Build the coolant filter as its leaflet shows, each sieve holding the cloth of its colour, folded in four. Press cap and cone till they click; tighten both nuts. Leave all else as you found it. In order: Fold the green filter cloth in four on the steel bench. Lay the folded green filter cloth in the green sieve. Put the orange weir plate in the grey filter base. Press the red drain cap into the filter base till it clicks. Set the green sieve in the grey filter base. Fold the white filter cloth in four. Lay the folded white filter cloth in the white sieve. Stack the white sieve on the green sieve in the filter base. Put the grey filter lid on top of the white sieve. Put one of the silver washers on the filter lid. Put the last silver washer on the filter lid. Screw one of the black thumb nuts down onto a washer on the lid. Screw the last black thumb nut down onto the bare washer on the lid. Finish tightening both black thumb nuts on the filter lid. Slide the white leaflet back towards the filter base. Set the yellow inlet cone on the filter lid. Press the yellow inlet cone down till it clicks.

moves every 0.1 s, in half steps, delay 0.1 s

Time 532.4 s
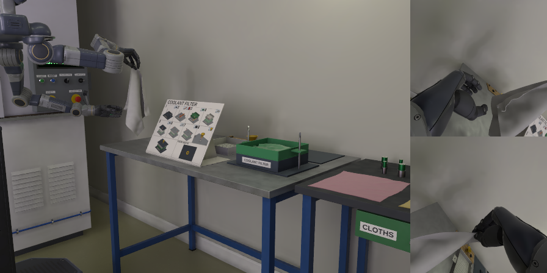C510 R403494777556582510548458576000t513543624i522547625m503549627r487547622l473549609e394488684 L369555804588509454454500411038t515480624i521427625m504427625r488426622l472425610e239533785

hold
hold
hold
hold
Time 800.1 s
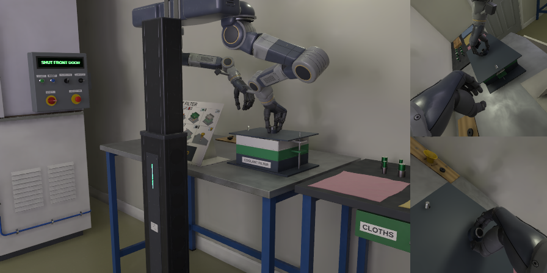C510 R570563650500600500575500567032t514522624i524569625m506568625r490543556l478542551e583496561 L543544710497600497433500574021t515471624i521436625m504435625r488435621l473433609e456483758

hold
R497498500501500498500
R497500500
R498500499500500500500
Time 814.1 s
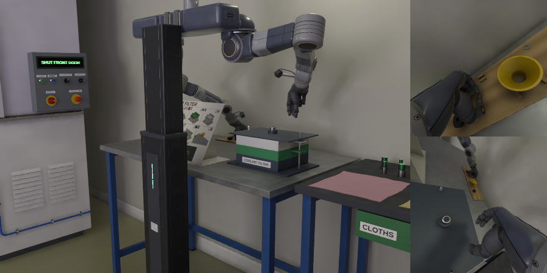C510 R591546647500600500498500600052t515513624i523580626m507580625r490541566l478540559e578472549 L549601789501600500427500432003t517467606i518441607m506457574r490460566l479461559e462515750

Lt501497498i501504499m500500497
Li500504499m500500497r500500497
Lm500500497r500500497l500500498
Lm500500497l500500498
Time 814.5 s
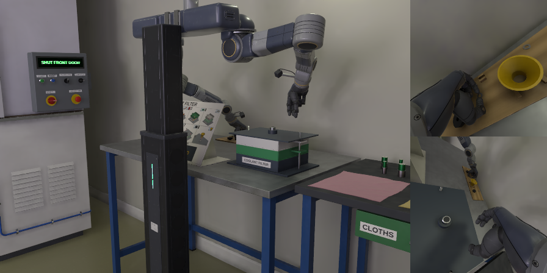C510 R591546647500600500498500600052t515513624i523580626m507580625r490541566l478540559e578472549 L549601789501600500427500432003t518467606i518441607m506457570r490460563l479461557e462515750

Lm500500497r500500497l500500498
Lm500500497l500499498
L496502499e508494503
L496496499t499497499m500499498r500499498l500499498
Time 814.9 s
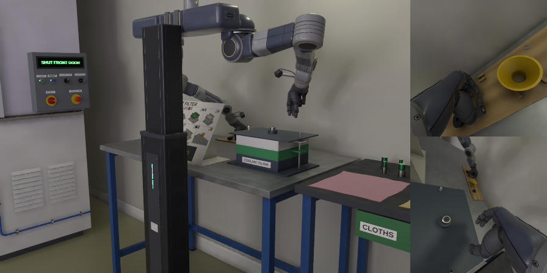C510 R591546647500600500498500600052t515513624i523580626m507580625r490541566l478540559e578472549 L549601788501600500427500432003t518467606i518441607m506457566r490460559l479460554e462515750

L496488499
L497482500
L498478499t500498499i501503499r499498500
L498478499i500502499m500500501r499499501l500500501
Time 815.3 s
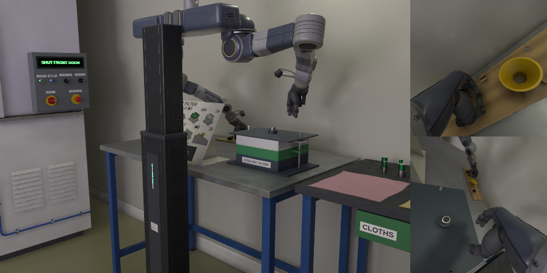C510 R591546647500600500498500600052t515513624i523580626m507580625r490541566l478540559e578472549 L549599789500600500427500432003t517467606i518441608m506456565r491459558l478459552e461514751

L498482499m500500502
L498490499r500500502l501500502
Lm500500502
L498498499
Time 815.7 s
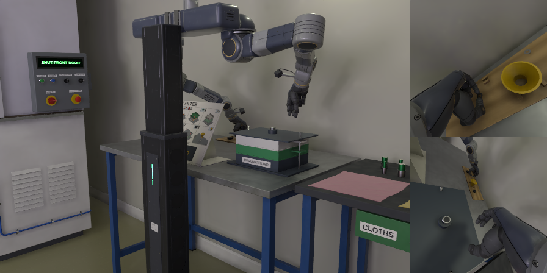C510 R591546647500600500498500600052t515513624i523580626m507580625r490541566l478540559e577472549 L549596789500600500427500432003t517467606i518441608m506456567r490458560l479459554e460512752

hold
L500494497
L499474494
L500454490
L501446488e490470513
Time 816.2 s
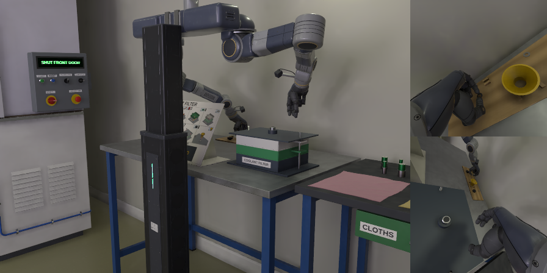C510 R591546647500600500498500600052t515513624i523580626m507580625r490541566l478540559e578472549 L549592788500600500427500432003t517467606i518441608m506456568r490458560l479459555e460511752

L501446488
L500444490
L502446484499502502500
L505454461499510502500
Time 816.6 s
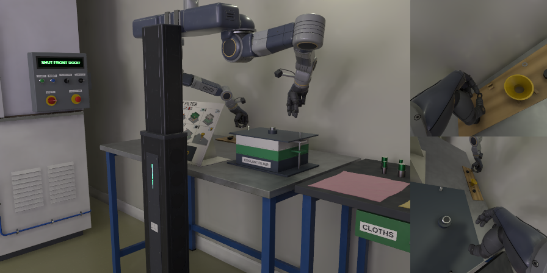C510 R591546647500600500498500600052t515513624i523580626m507580625r490541566l478540559e578472549 L550580785500600500427500432003t517467606i518441608m506456568r490458560l479459555e457505754

L508462438500518500500e491482505
L510468426500520500500e493482505
L508468425500522500500i501504498e496482505
L508468425498522499500e496482505
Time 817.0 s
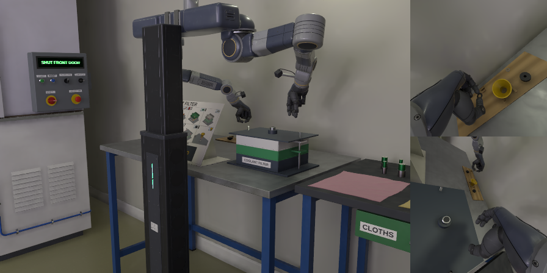C510 R591546647500600500498500600052t515513624i523580626m507580625r490541566l478540559e578472549 L552571770500600500417500444003t517467606i518441608m506456568r490458560l479459555e454500756

L508468428498522499500
L510468426500522500500
L510466426500522500500
L510466426500522500500
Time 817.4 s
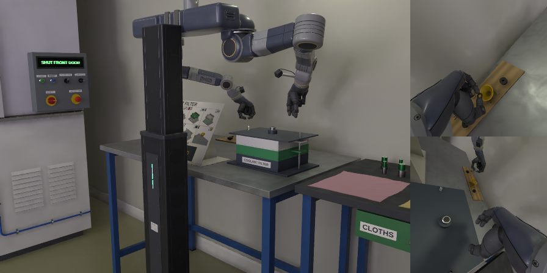C510 R591546647500600500498500600052t515513624i523580626m507580625r490541566l478540559e578472549 L554565756500600500410500456003t518467607i519441608m506456568r490458560l479459555e454498757

L510466426499520502500e518478506
L508466425497520500500e521476506
L510468426498522499500
L510468426500522500500
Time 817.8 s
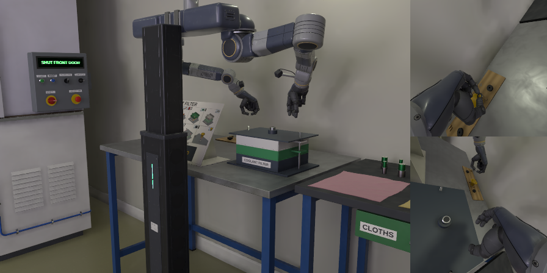C510 R591546647500600500498500600052t515513624i523580626m507580625r490541566l478540559e578472549 L557558740500600499404500471003t518467607i519441608m506456568r490458560l479459555e457494758

L508468425500522500500
L508466428500522500500e532480502
L507468432500520500500e534476502
L503482457500512500500e523488500
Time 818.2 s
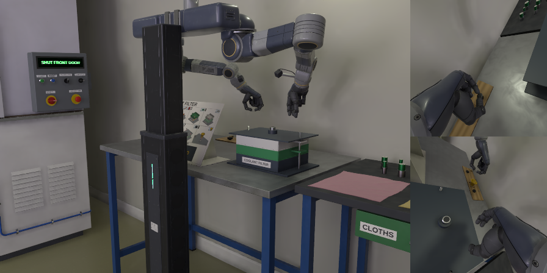C510 R591546647500600500498500600052t515513624i523580626m507580625r490541566l478540559e578472549 L559550722500600500401500489003t518467607i519441608m506456568r490458560l479459555e465489758

L500494484
hold
hold
R497498500
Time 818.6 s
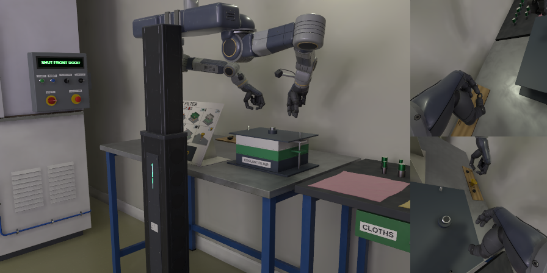C510 R591546647500600500498500600052t515513624i523580626m507580625r490541566l478540559e578472549 L560549720500600500400500491003t518467607i519441608m506456568r490458560l479459555e466489758

hold
hold
L497498500
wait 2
L497500500
hold
L494500485500504500500
L488500457500510500500
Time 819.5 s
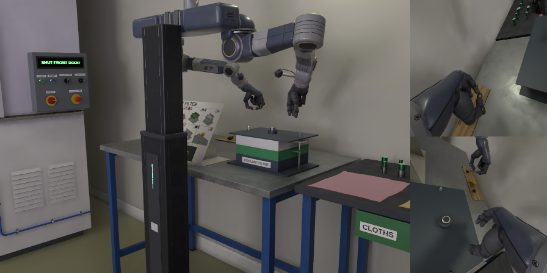C510 R591545647500600500498500600052t515513624i523580626m507580625r490541566l478540559e578472549 L559549720500600500400500491003t518467607i519441608m506456568r490458560l479459555e465489758

L482502435500516500500
L480502428500518500500
L481502430500516500500e527504495
L481502430500516500500e529504495
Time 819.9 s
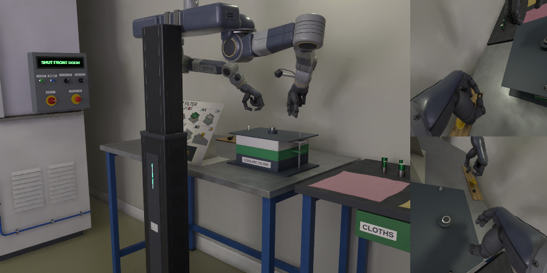C510 R591545647500600500498500600052t515513624i523580626m507580625r490541566l478540559e578472549 L556550706500600500400500503003t518467607i519441608m506456568r490458560l479459555e470491757

L480500431498516499500e529506492
L482502432498516499500
L482502432500516500500
L480502431500516500500
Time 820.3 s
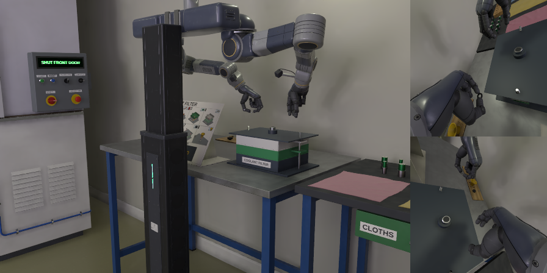C510 R591545647500600500498500600052t515513624i523580626m507580625r490541566l478540559e578472549 L553550693500600499401500513003t518467607i519441608m506456568r490458560l479459555e474492756

L481506440500514500500
L485516455
L487522465
L487524467e521520489
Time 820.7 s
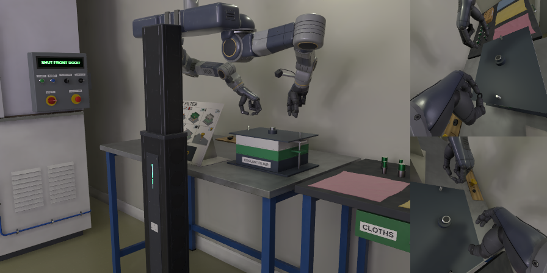C510 R591546647500600500498500600052t515513624i523580626m507580625r490541566l478540559e578472549 L550552680500600500403500522003t518467607i519441608m506456568r490458560l479459555e482496753

L488522476
L491518488
L494516495
L494516498
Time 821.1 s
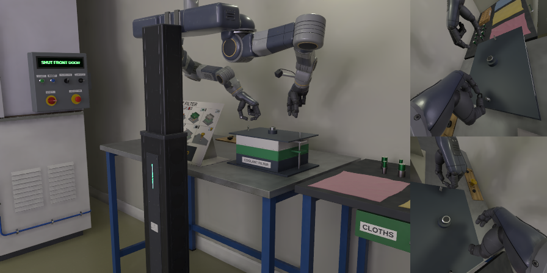C510 R591546647500600500498500600052t515513624i523580626m507580625r490541566l478540559e578472549 L548557675500600500403500522003t518467607i519441608m506456568r490458560l479459555e485500751

L496512499
hold
hold
hold
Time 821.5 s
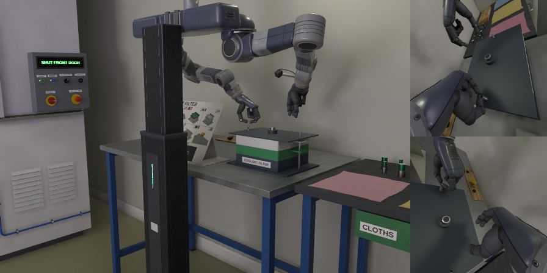C510 R591545647500600500498500600052t515513624i523580626m507580625r490541566l478540559e578472549 L548560675500600500403500522003t518467607i519441608m506456568r490458560l479459555e484502751

L496508499
L496516499
L496512499
hold
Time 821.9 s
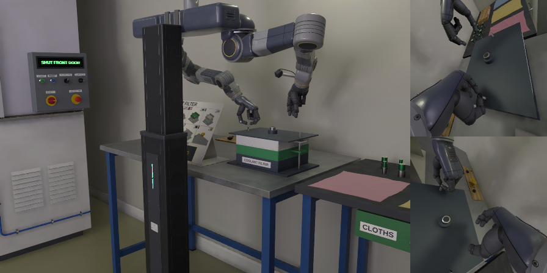C510 R591546647500600500498500600052t515513624i523580626m507580625r490541566l478540559e578472549 L547562675500600500403500522003t518467607i519441608m506456568r490458560l479459555e484504750

hold
hold
L496500502
L496502502
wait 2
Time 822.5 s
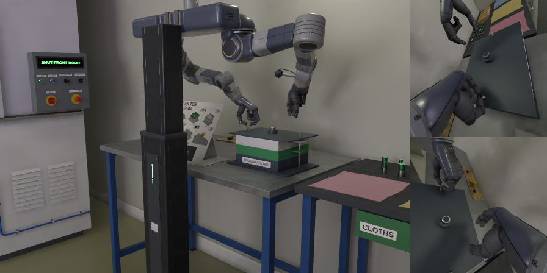C510 R591546647500600500498500600052t515513624i523580626m507580625r490541566l478540559e578472549 L547563675500600500403500522003t518467607i519441608m506456568r490458560l479459555e483504750

hold
L497500500
L497502500
L497504500
hold
L497502500
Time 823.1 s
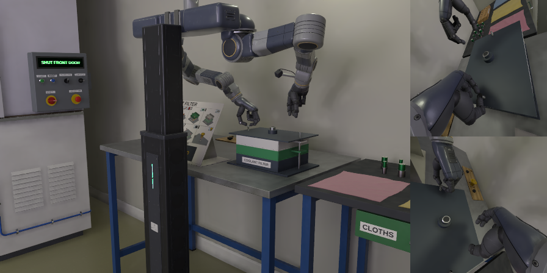C510 R591546647500600500498500600052t515513624i523580626m507580625r490541566l478540559e578472549 L547563675500600500403500522003t518467607i519441608m506456568r490458560l479459555e483505750

hold
L497502500
hold
hold
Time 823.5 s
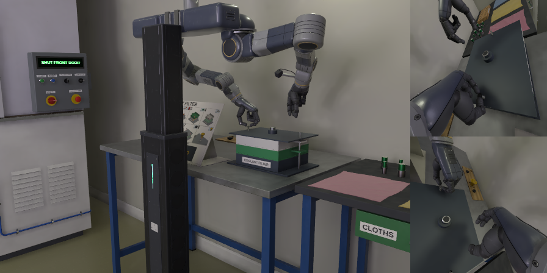C510 R591546647500600500498500600052t515513624i523580626m507580625r490541566l478540559e578472549 L547564675500600500403500522003t518467607i519441608m506456568r490458560l479459555e483505750

hold
L497500500
hold
L496502499
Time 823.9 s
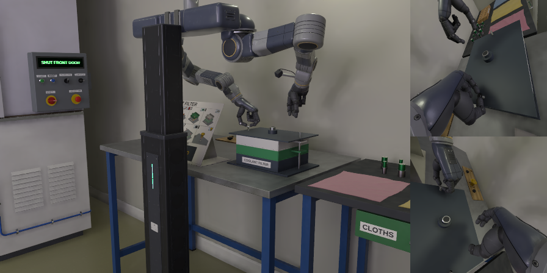C510 R591546647500600500498500600052t515513624i523580626m507580625r490541566l478540559e578472549 L547564675500600500403500522003t518467607i519441608m506456568r490458560l479459555e483505750

hold
hold
hold
hold
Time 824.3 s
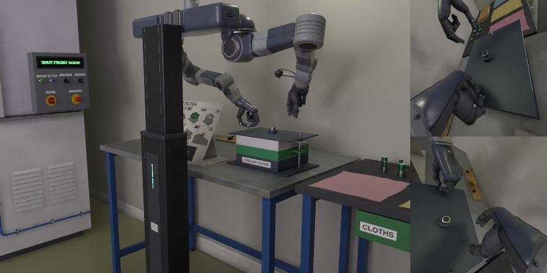C510 R591546647500600500498500600052t515513624i523580626m507580625r490541566l478540559e578472549 L547564675500600500403500522003t518467607i519441608m506456568r490458560l479459555e483505750

hold
L496500499
hold
hold
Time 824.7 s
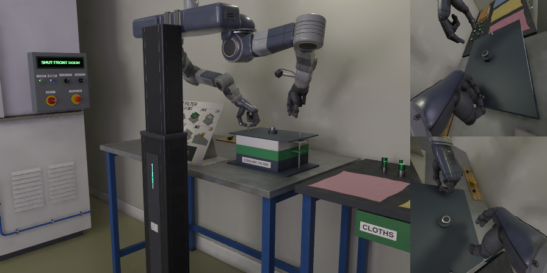C510 R591546647500600500498500600052t515513624i523580626m507580625r490541566l478540559e578472549 L547564675500600500403500522003t518467607i519441608m506456568r490458560l479459555e483505750

L494502498
L494506498
L496508499
L496508499
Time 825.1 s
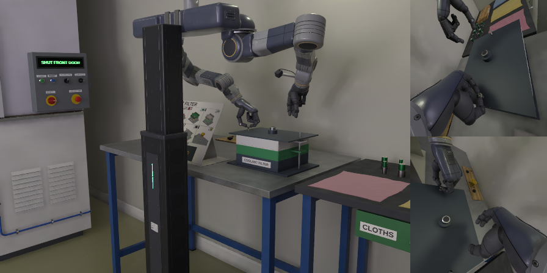C510 R591546647500600500498500600052t515513624i523580626m507580625r490541566l478540559e578472549 L547565675500600500403500522003t517467606i518441608m506456568r490458560l479459555e483506750

L496506499
L496506499t500497499i501505497m500500499r500500499l500500499
L496508499
L496508499m500500498r500500498l500500498
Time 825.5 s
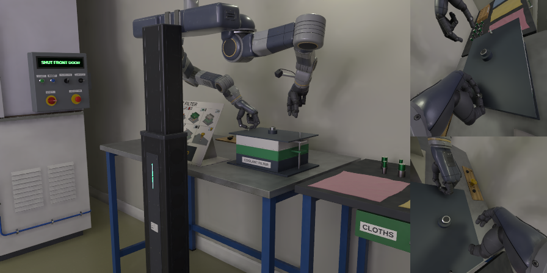C510 R591546647500600500498500600052t515513624i523580626m507580625r490541566l478540559e578472549 L547566675500600500403500522003t517467606i519441608m506456568r490458560l479459554e483507750

Lm500500498
Lr500499498
hold
hold
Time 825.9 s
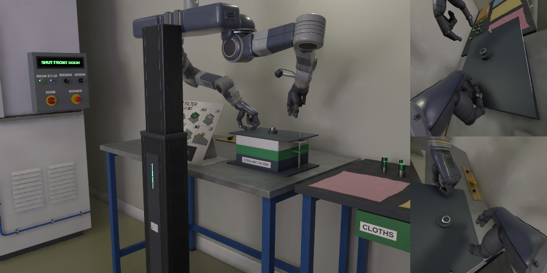C510 R591546647500600500498500600052t515513624i523580626m507580625r490541566l478540559e578472549 L547567675500600500403500522003t517467607i519441608m506456565r490458558l479459552e482507749

Lt500498500i500503499
Lt500499500i500501500r500501501
Lt500502500i500498500
Lt500503500i500497500
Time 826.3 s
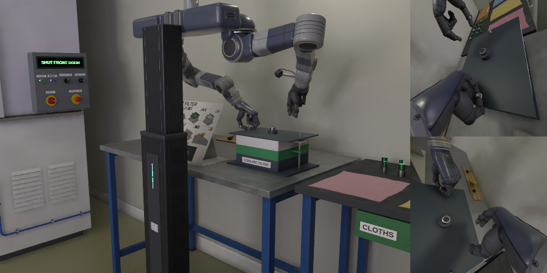C510 R591546647500600500498500600052t515513624i523580626m507580625r490541566l478540559e578472549 L547568675500600500403500522003t516467607i518441608m506456565r490458558l479459552e482507749

Lt500505501i500495500
Lt500506500i499492500m500501503r500500502l500500502
Lm500500506l500500503
Lt501503499m500500506l500501503
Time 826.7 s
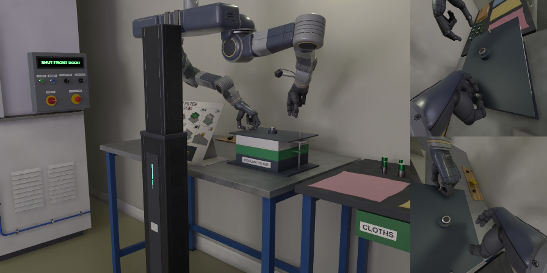C510 R591545647500600500498500600052t515513624i523580626m507580625r490541566l478540559e578472549 L547568675500600500403500522012t516472607i518434608m506456567r490458559l478459553e482508749

Lm500500505r500500502
Lm500500504l500500502
Lr500500502l500500502
Lr500500502
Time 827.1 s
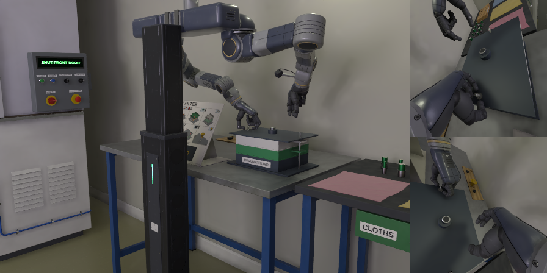C510 R591546647500600500498500600052t515513624i523580626m507580625r490541566l478540559e578472549 L547568675500600500403500522015t517474606i517432608m506456574r490458562l478460557e482507749

Ll500500502
Lr500500502
Ll501500501
R498498499 L497490500r500500502
R501498496 L497474500r500501501l501501501e506482505
R503496492 L496462499e509472507
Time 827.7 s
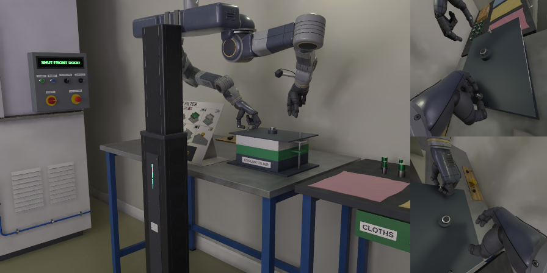C510 R592545647500600500498500600052t515513624i523580626m507580625r490541566l478540559e578472549 L547566675500600500403500522015t517474606i517432608m506456574r490459565l479460559e482507750

R505496491 L496458499r500501501
R503496492 L497466500
hold
hold
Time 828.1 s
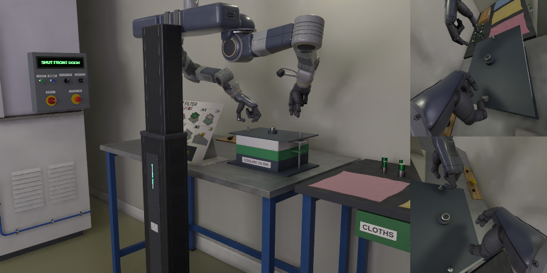C510 R593545645500600500498500600052t515513624i523580626m507580625r490541566l478540559e576472548 L547559675500600500403500522015t517474606i517432608m506456574r490460566l479461560e484502751

L497500500
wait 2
R512500481 L511482531500494500500t500499500i500501500
R528502464 L526466564500488500500t500497499i500503499m500500499r500500499l500500499
R536502457 L529460576500486500500t500498500i500503500m499500500r499500500l500499500e467454523
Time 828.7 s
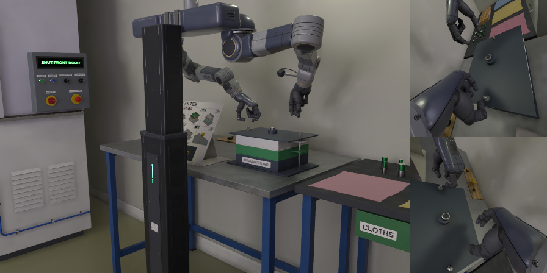C510 R595545643500600500498500600052t515513624i523580626m507580625r490541566l478540559e573475545 L549556680500600500402500519015t517474606i517432608m506456574r490460566l479461560e481498753

R535502459 L528464575500486500500i500502499m500500499l500500499e470456519
R532502462 L528484575500482500500i500501501m500500501r500500501l500500501e470482512
R527502465 L526508574500478500500t500499500i500502500m501500500r501500500l500501500e474500507
R526504467 L523518574500476500500t500501500i500500501m500500501e480506502
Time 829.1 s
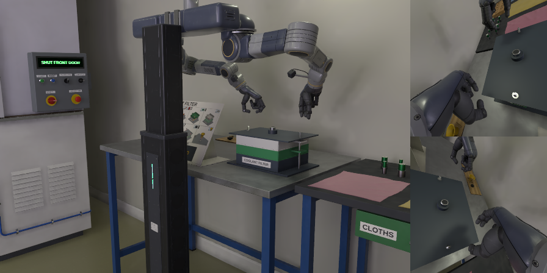C510 R602546635500600500498500600052t515513624i523580626m507580625r490541566l478540559e570478542 L555551694500600500400500509012t517472606i518434607m506456574r490460566l479461559e476493756

R526504467 L522518573500476500500t500500501e480510502
R527504465 L522518573501476498500t500500501i500499500e484512500
R527504465 L523518574501476498500r499500500e490508500
R527504465 L523518574500474500500t500500499e496508499
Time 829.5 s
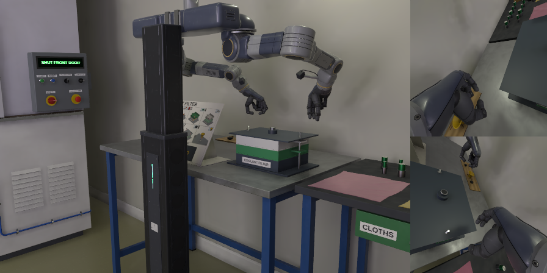C510 R610547626500600500498500600052t515513624i523580626m507580625r490541566l478540559e566481540 L561556712500600500401500488011t517472607i518435608m506456574r491460566l479461559e471495756

R527504465 L525518573500474500500e501508498
R527502465 L525518573501476498500e505510497
R527502465 L522518573501476498500e505510497
R526504467 L522518573500476500500e508510496
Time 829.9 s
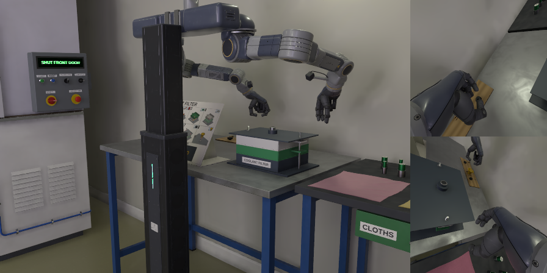C510 R616548620500600500498500600052t515513624i523580626m507580625r490541566l478540559e565483540 L567559727500600499404499472011t517472606i518434608m506456574r490460566l478462559e472496756

R525504468 L523520571500478500500e514508495
R521504473 L522526563501480498500
R514506478 L521534554501484498500
R512506481 L521536552501486498500
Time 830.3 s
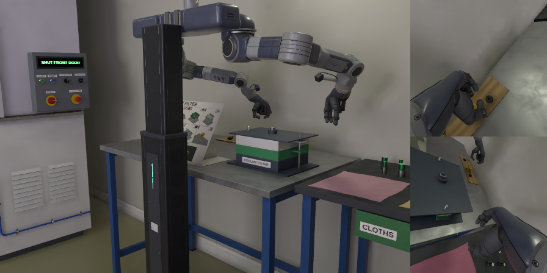C510 R621549613500600500498500600052t515513624i523580626m507580625r490541566l478540559e565485540 L572564742500600499410499456011t517472606i518434608m506456574r490460566l478462559e474499755

R511506483 L519538553501486498500
R511506483e508500503 L519538553501486498500e527514488
R512506481 L519538550500486500500
R512506481 L519536550500486500500
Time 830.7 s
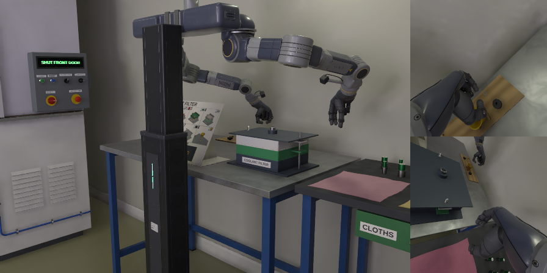C510 R625551609500600500498500600052t515513624i523580626m507580625r490541566l478540559e566486540 L578573754500600499415500447011t517472606i518434608m506456574r490460566l478462559e479503752

R511506483 L519536548501488498500
R507504488 L513538533
R502502494 L506538515501498498500
R500502497 L503538505
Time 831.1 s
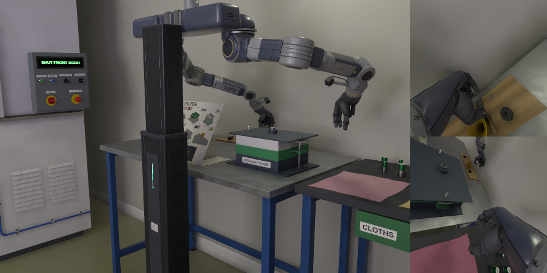C510 R628553605500600500498500600052t515513624i523580626m507580625r490541566l478540559e566488541 L582583764500600499420499440011t517472606i518434608m506456574r490460566l478462559e485508748

R497502498 L503534505e520510488
L500520503e513504493
hold
R497498500
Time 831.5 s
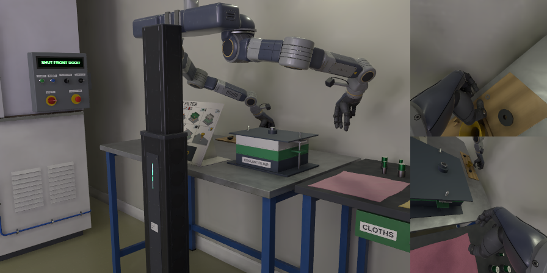C510 R628553605500600500498500600052t515513624i523580626m507580625r490541566l478540559e566488541 L583589765500600499420500440011t517472606i518434608m506456574r490460566l478462559e488510746

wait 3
L497500500
R497496500
hold
hold
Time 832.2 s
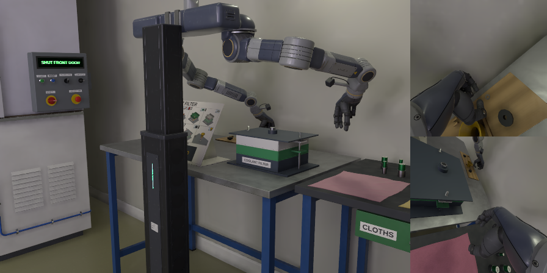C510 R628553605500600500498500600052t515513624i523580626m507580625r490541566l478540559e566488541 L583589765500600500420500440011t517472606i518434608m506456574r490460566l478462559e488510746

hold
L499510502
L500520503
L500526503
L502526504
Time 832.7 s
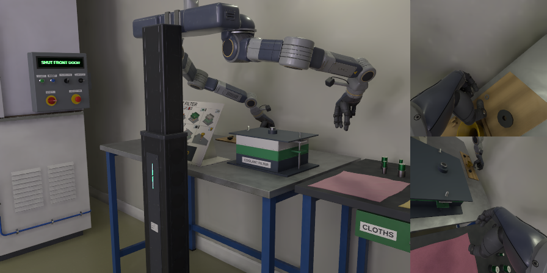C510 R628553605500600500498500600052t515513624i523580626m507580625r490541566l478540559e566488541 L584591765500600499420500440011t517472606i518435608m506456574r490460566l478462559e489511745

L502522504
L501518506
L501516506
L501516506i499497500
